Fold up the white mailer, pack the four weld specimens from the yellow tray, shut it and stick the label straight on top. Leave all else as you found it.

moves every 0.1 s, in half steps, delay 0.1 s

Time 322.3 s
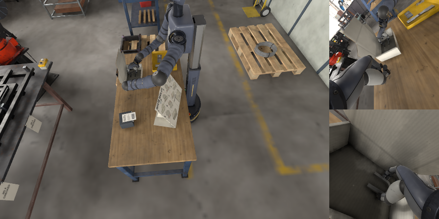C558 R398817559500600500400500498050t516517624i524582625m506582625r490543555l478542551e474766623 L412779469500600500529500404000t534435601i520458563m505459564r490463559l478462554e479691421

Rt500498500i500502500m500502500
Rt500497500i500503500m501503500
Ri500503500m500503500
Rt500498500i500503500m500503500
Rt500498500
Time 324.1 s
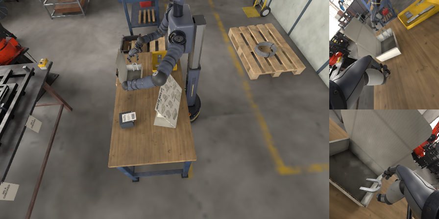C558 R405788577500600500403500478054t515516625i523585625m506585625r490541561l478540556e476759646 L412779469500600500529500404000t534435601i520458563m505459564r490463559l478462554e479691421

R505494567500462498500t500493500i501500500m500500501r500499503
R501496546500462500500t500496500r500500502l500500502
R499498534500464500500r500500502
R499500526500464500500r500500502
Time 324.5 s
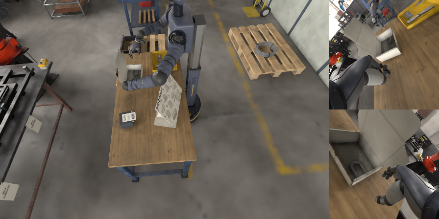C558 R407787593500600500413500450061t515509625i524586625m506586626r490540564l478540558e480746665 L412779469500600500529500404000t534435601i520458563m505459564r490463559l478462554e479691421

R500500522498462500500t500499500
R498500518498462498500l501499501
R499500514500462498500
R499500510500464500500
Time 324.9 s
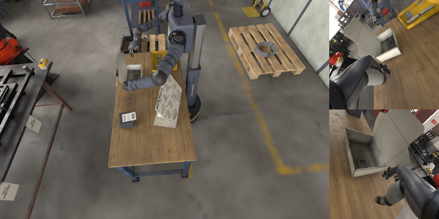C558 R406787598500600499431500428062t515508625i524586625m506585626r490540566l478540559e479738672 L412779469500600500529500404000t534435601i520458563m505459564r490463559l478462554e479691421

R499500506500478502500
R500500502500492500500
hold
R500500500
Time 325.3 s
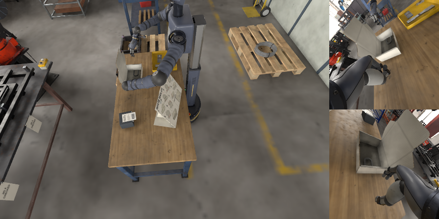C558 R406787599500600500445500417062t515508625i524586625m506585626r490540566l479539559e477735673 L412779469500600500529500404000t534435601i520458563m505459564r490463559l478462554e479691421

R500500500500498500500m500501500
R500502504500484500500
R499502508500470500500
R499500508500464500500
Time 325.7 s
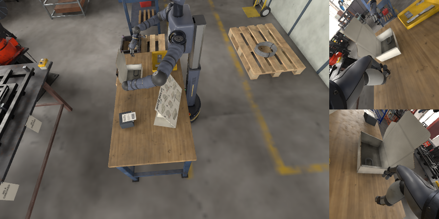C558 R406787599500600500449500414063t515508625i524586625m506586626r490540566l479539559e476735673 L412779469500600500529500404000t534435601i520458563m505459564r490463559l478462554e479691421

R499500508500462500500
R499500506500462500500
R500500504500462500500
R501502506500462500500
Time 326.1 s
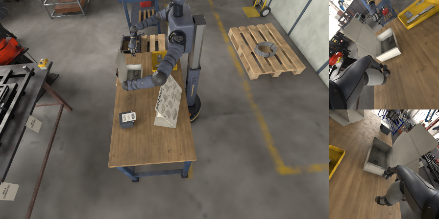C558 R406787601500600500479500402063t515508625i524586625m506586626r490540566l479539559e471734671 L412779469500600500529500404000t534435601i520458563m505459564r490463559l478462554e479691421

R503502506500462498500
R505502507500462498500
R507500507500462500500
R510500505500462500500
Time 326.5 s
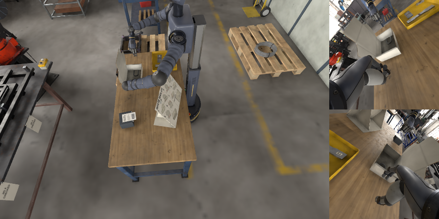C558 R407788602501600500504500400063t515508625i524586625m506586626r490540566l479539559e468735669 L412779469500600500529500404000t534435601i520458563m505459564r490463559l478462554e479691421

R512502505500462500500
R515502508500462500500
R521502506500462500500
R531500507500462500500
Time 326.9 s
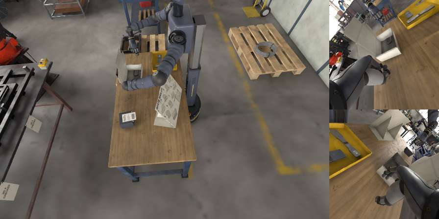C558 R410788604500600500537500407063t515508625i524586625m506586626r490540566l479539559e464735666 L412779469500600500529500404000t534435601i520458563m505459564r490463559l478462554e479691421

R539500508502462500500
R549502509502462500500
R559502510500462498500
R565502509500462498500
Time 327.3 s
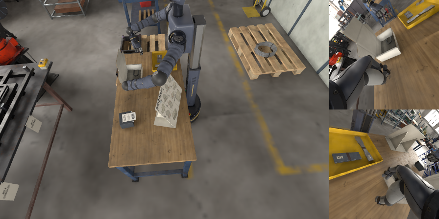C558 R420788606500600500562500422063t515508625i524586625m506586626r490540566l479539559e465734667 L412779469500600500529500404000t534435601i520458563m505459564r490463559l478462554e479691421

R567500509500462498500e514488520
R569502509500462498500
R567502509500464500500
R569502509500464500500
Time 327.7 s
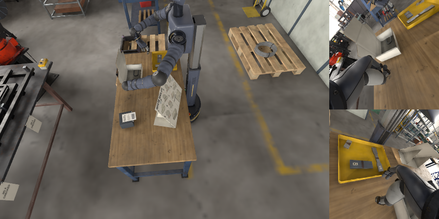C558 R434789607500600500582500443063t515508625i524586625m506586626r490540566l479539559e469732671 L412779469500600500529500404000t534435601i520458563m505459564r490463559l478462554e479692421

R569500511500462498500
R567500509500462498500
R567502509500462500500
R567506509500462500500
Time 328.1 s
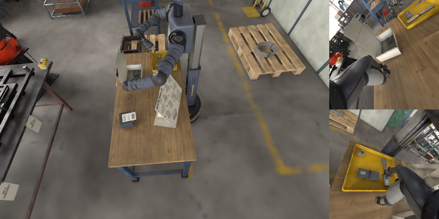C558 R450789609500600500595500469063t515508625i524586625m506586626r490540566l479539559e473731674 L412779469500600500529500404000t534435601i520458563m505459564r490463559l478462554e479692421

R567514509500462498500
R561536508500466498500
R552558507500472500500
R530566503500484500500
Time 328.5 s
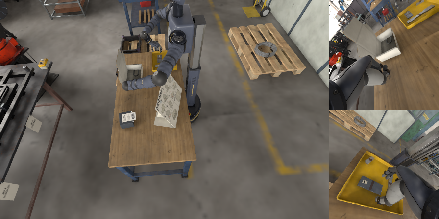C558 R464795611500600500600500496063t515508625i524586625m506586626r490540566l479539559e476733674 L412779469500600500529500404000t534435601i520458563m505459564r490463559l478462554e479692421

R508562501
R500538500
R500512500
hold
